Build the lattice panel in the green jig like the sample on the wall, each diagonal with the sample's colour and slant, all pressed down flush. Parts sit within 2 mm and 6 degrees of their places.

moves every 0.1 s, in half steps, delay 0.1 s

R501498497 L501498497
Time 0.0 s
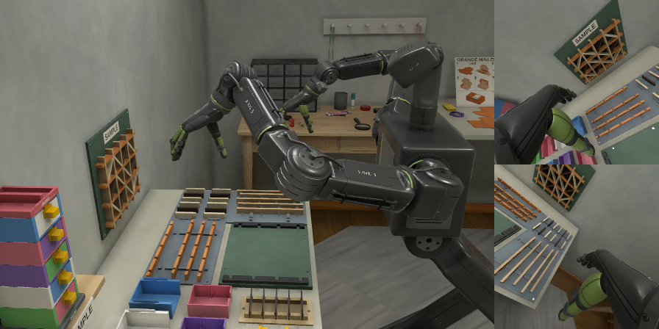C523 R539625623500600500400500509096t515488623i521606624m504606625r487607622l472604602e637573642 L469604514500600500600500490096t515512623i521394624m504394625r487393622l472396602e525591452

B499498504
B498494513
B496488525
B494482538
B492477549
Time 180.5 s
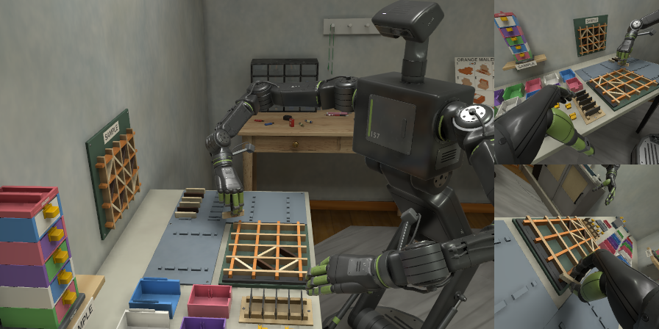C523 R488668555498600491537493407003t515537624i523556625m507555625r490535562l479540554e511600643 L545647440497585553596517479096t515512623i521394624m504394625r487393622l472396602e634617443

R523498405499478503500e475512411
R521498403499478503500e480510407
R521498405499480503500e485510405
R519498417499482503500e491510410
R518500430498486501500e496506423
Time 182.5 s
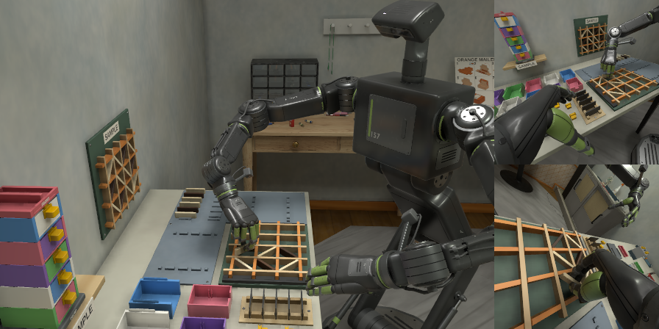C523 R496672516499599490566493425003t515537624i523556625m507555625r490535562l479540554e505606604 L545647439496585553596517479096t515512623i521394624m504394625r487393622l472396602e634617443

R501502504501500497500
R501504502503500497500
R500506500504500494500
R500510500504500494500
R500510500505500496500
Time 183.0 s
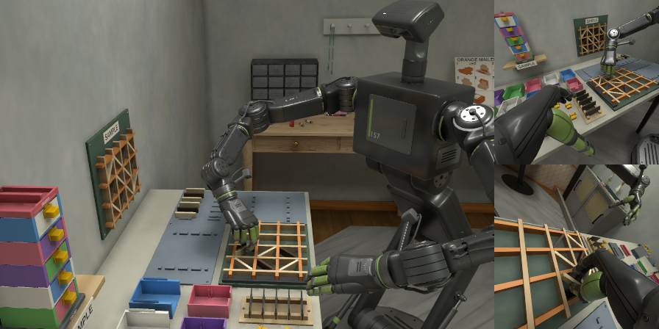C523 R496674516502600493566493425003t515537624i523556625m507555625r490535562l479540554e505607603 L545647439496585553596517479096t515512623i521394624m504394625r487393622l472396602e634617443

R501508502503500497500
R499508503
R501510502
R501506502
hold
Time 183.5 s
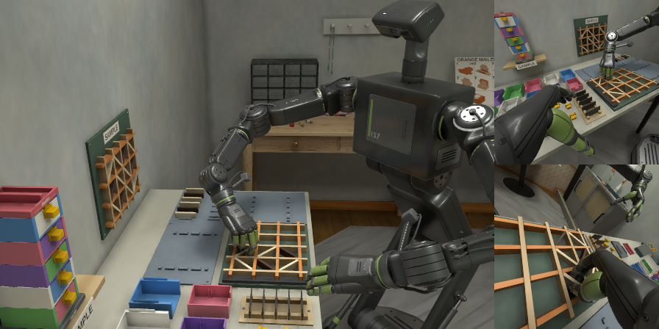C523 R496677516504600494566493425003t515537624i523556625m507555625r490535562l479540554e506609600 L545647440496585553596517479096t515512623i521394624m504394625r487393622l472396602e634617443

hold
Rt502514495i499494498m499494497r500499501
R501498502t501506498i499497499m500497499r500500501
R501496502t500499500i500501500m500501500r500501500
R501494502t500497500i500503500m500502500r500501499
R501486504t500496500i500504500m500504500
R501478504
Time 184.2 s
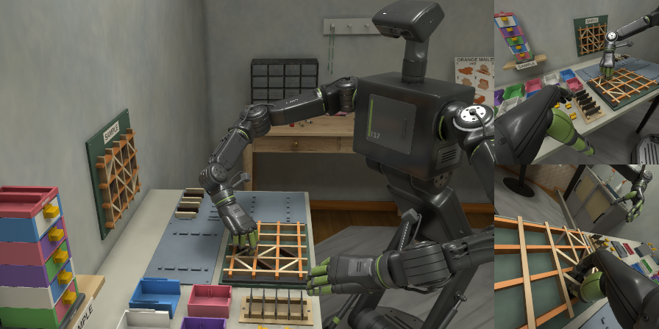C523 R496676516504600494566493425007t515535624i523557625m507557625r490536562l479540554e506609600 L545647439496585553596517479096t515512623i521394624m504394625r487393622l472396602e634617443

R501470502t500499500m500504500r500501501l500500502
R498464505t500499500i500501500l500500503e494476502
R486470520500506500500i501501500r500503503
R472478540500514500500l500500503
R452488562500524500500i500501500r500502502
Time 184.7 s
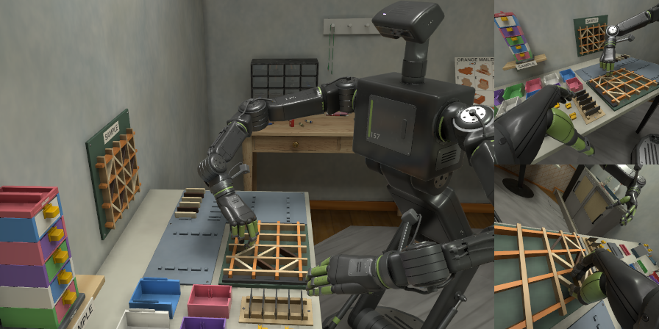C523 R495670518503600494564493424014t515533624i523561625m507562625r490537563l479540556e504604603 L545647439496585553596517479096t515512623i521394624m504394625r487393622l472396602e634617442

R437494580500530500500r500501501
R433500587499532498500r500501501l500499501e504496571
R433500586499532498500r500501501e505492562
R432498584500532500500l500499501e507494557
R432498584501532502500e511498555
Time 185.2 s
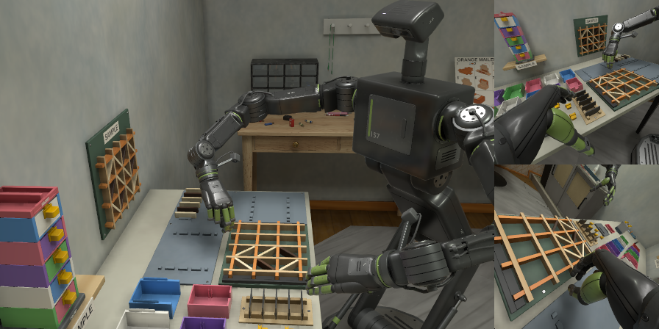C523 R479668538503600493542493409015t515532624i523562625m507562625r490539566l479539559e505603621 L545647440496585553596517479096t515512623i521394624m504394625r487393622l472396602e634617442

R433498586501534502500e512500551
R433500586500532500500e514498544
R433502586500532500500e510500533
R434504583500532500500e509502526
R443508573500528500500e506506517
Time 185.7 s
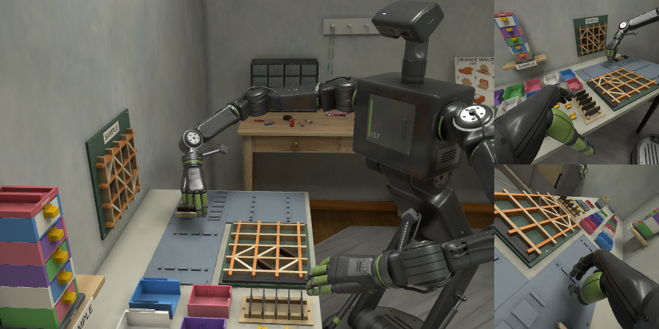C523 R460669561500600493512493401015t515532624i523562625m507562625r490540566l478539559e508602635 L545647440496585553596517479096t515512623i521394624m504394625r487393622l472396602e634617443

R451512560500524500500e508508510
R466514542501516502500e503510501
R480512526501510502500e501508497
R494506513
R499500504
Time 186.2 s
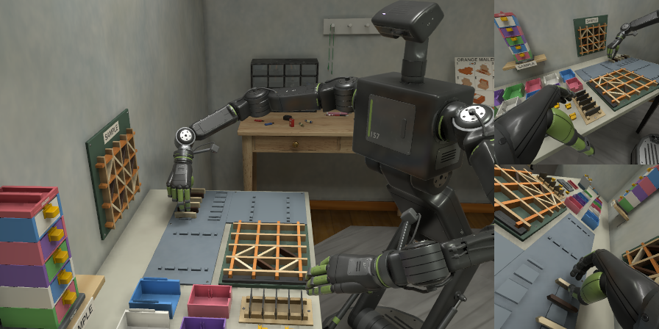C523 R448672575499600493492493401015t515532624i523562625m507562625r490540566l478539559e509604638 L545647440496585553596517479096t515512623i521394624m504394625r487393622l472396602e634617442

hold
hold
R504506499
R504516499500502500500
R504520499
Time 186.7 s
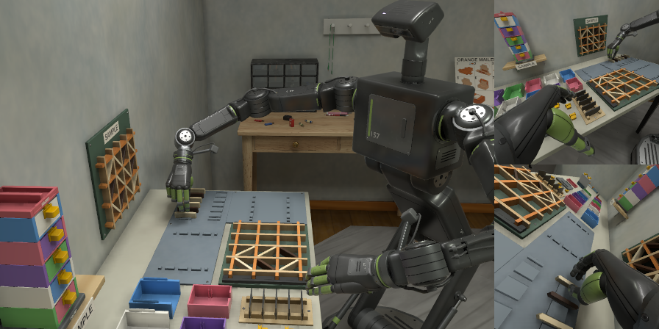C523 R447673576499600493492493401015t515532624i523562625m507562625r490540566l478539559e509604638 L545647440496585553596517479096t515512623i521394624m504394625r487393622l472396602e634617443

R504518499
R502512499
R501506502
hold
hold
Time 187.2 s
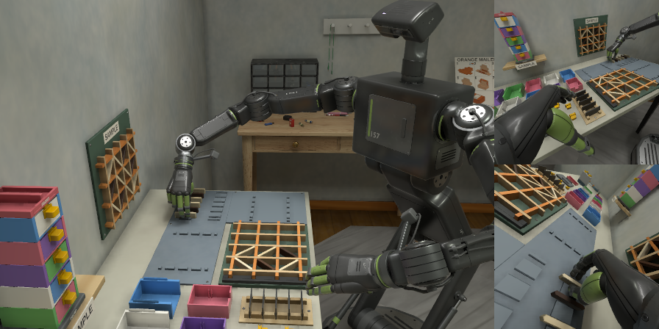C523 R447678576499600493491493401015t515532624i523562625m507562625r490540566l478539559e509607636 L545647440496585553596517479096t515512623i521394624m504394625r487393622l472396602e634617443

hold
Rt500503500i500496500m500495500
hold
Ri500496500m500495500
Rt500502501i500496500m500495500
Rt500502501i500496500m500495500
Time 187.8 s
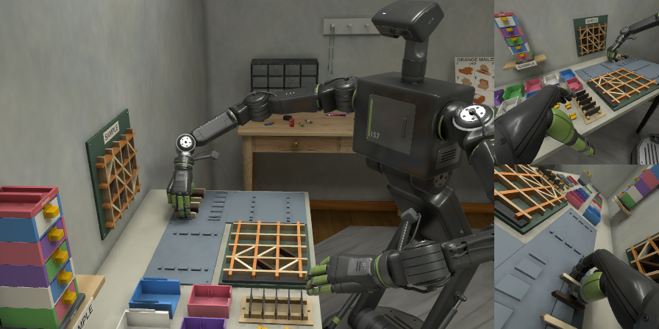C523 R447678576499600493491493401007t515535624i523558625m507557625r490540566l478539559e509607636 L545647440496585553596517479096t515512623i521394624m504394625r487393622l472396602e634617443

Rt500499500i500496500m499500500
Rt500501499i500498500m499499499
Rt500509497i500498499m499496498r500501499
Rt501516495i499496498m500493497r500500497l501501498
Rt502519494i498493497m500491496
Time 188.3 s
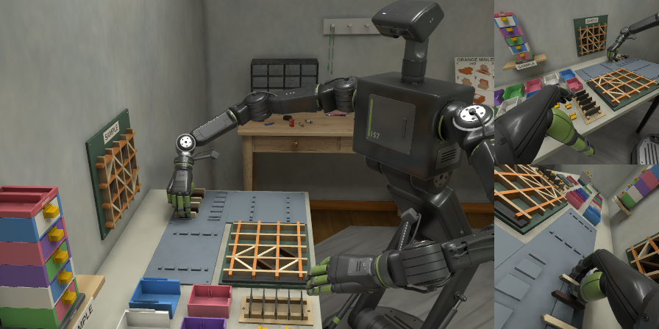C523 R447678576499600493491493401005t515535624i524555626m506555625r490540566l478539559e509607636 L545647440496585553596517479096t515512623i521394624m504394625r487393622l472396602e634617443

Ri498492497r500500497l501501497
Rm499490496r500500497
Rt502516494m498490495r500500497l500500498
Rr500500497l500500498
hold
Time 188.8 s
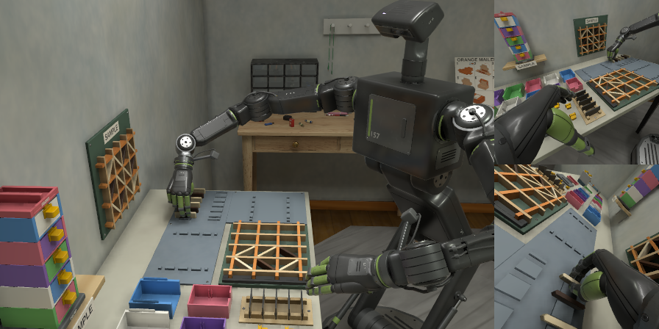C523 R447678576499600493491493401003t515537624i523555625m506555626r490540561l479540555e509607636 L545647440496585553596517479096t515512623i521394624m504394625r487393622l472396602e634617443

Rr500498500l500500498
hold
hold
Rr500498501
hold
Rt501516494r500498501
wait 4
R502488499
R503478501
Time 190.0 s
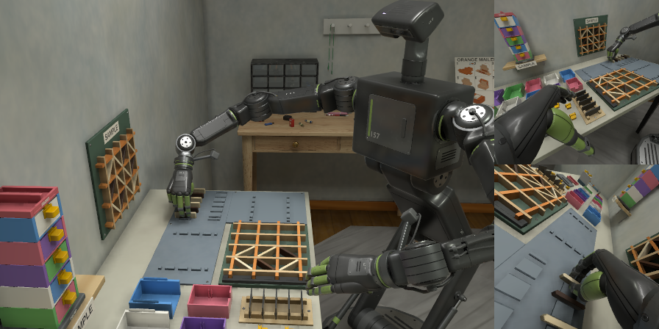C523 R447678576499600493491493401003t515537624i523555625m505555625r491536562l479540553e509607636 L545647440496585553596517479096t515512623i521394624m504394625r487393622l472396602e634617443

R503468501
R506462498
R521460488498494501500
R539468480498488501500
R561480463499482503500e503482516
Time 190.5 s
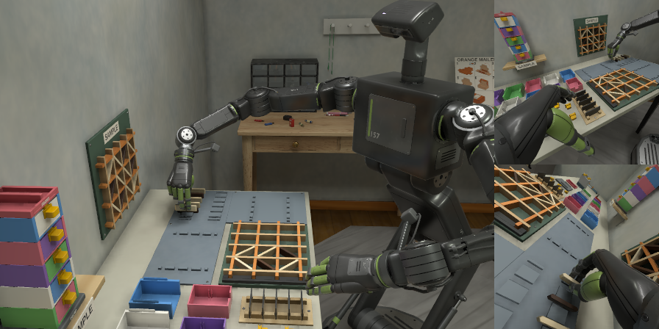C523 R449670575499600492493492401003t515537624i523555625m505554625r491536562l479540553e510603640 L545647440496585553596517479096t515512623i521394624m504394625r487393622l472396602e634617443

R579492455501478502500e505484515
R588496449501476502500e503492509
R589498451498476501500e502498506
R588498449498474501500e499498498
R589498451499474503500e494496489
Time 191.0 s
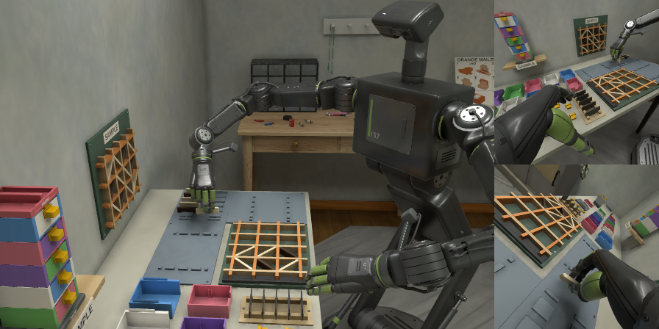C523 R467668564498600492511492401003t515537624i523555625m505554625r491536562l479540553e511600644 L545647440496585553596517479096t515512623i521394624m504394625r487393622l472396602e634617442

R588496449499474503500
R588498449500476500500
R588498449500476500500
R587498452499474503500
R587498452499474503500e487500462
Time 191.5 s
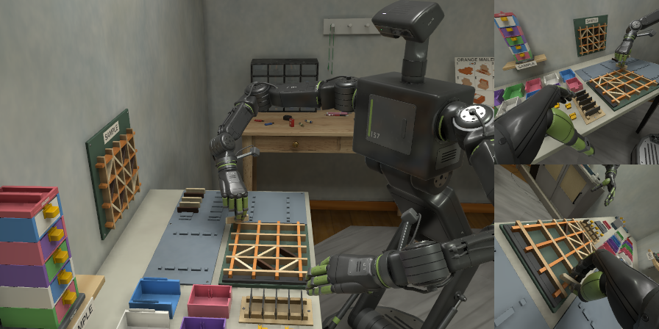C523 R493668548498600491536493407003t515537624i523555625m505554625r491536562l479540553e510600640 L545647440496585553596517479096t515512623i521394624m504394625r487393622l472396602e634617443

R587498452498476501500e485496457
R586496450499476503500
R585498453499476503500
R576498458498478501500
R564502466500482500500
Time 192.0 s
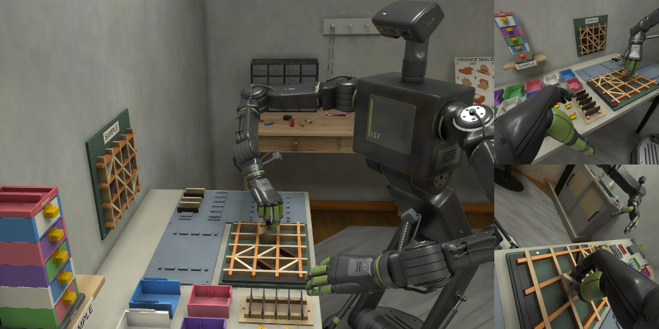C523 R516668535498599490557493418003t515537624i523555625m505554625r491536562l479540553e506599629 L545647440496585553596517479096t515512623i521394624m504394625r487393622l472396602e634617443

R544506476501488502500
R529510485498492501500
hold
R504500501
R501498502500500500500
